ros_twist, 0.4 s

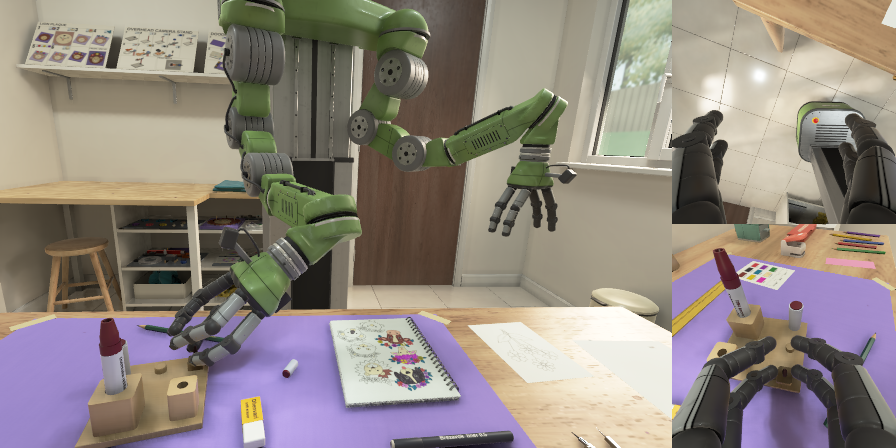R 483 -364 47, 7 -82 -57, -100 -9 0, 15, tips 18 -15 146, 18 15 147, -18 15 146, -18 -15 147. L 399 349 133, 0 0 -100, 0 -100 0, 126, tips 18 74 147, 18 -74 147, -18 -74 147, -18 74 147. Base. Camera 914 -351 301, -89 39 -23, 40 92 3

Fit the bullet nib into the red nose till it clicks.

right_twist: {linear: {x: 0.000, y: 0.000, z: 0.000}, angular: {x: 0.00, y: 0.00, z: 0.00}}
right_gripper: {position: 0.004}
right_thumb: {thumb_x: 0.000, thumb_y: 0.012, thumb_z: 0.000}
right_index: {index_x: 0.000, index_y: -0.017, index_z: 0.000}
right_middle: {middle_x: 0.000, middle_y: -0.012, middle_z: -0.001}
right_ring: {ring_x: 0.000, ring_y: 0.016, ring_z: -0.001}
left_twist: {linear: {x: 0.000, y: 0.000, z: 0.000}, angular: {x: 0.00, y: 0.00, z: 0.00}}
left_gripper: {position: 0.126}
left_thumb: {thumb_x: 0.000, thumb_y: 0.000, thumb_z: 0.000}
left_index: {index_x: 0.000, index_y: 0.000, index_z: 0.000}
left_middle: {middle_x: 0.000, middle_y: 0.000, middle_z: 0.000}
left_ring: {ring_x: 0.000, ring_y: 0.000, ring_z: 0.000}
cmd_vel: {linear: {x: 0.000, y: 0.000}, angular: {z: 0.000}}
